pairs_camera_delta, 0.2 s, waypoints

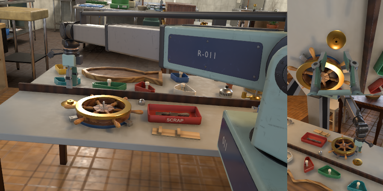R -314 -54 1200, -6 93 35, 14 -34 93, 46. Base. Camera 500, 7 -93 -36

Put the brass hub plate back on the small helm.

position x=-12 y=+4 z=+7 rotation rx=+0.3 ry=-2.2 rz=-0.5 | base forward=-1 left=+0 turn_left=+0.0
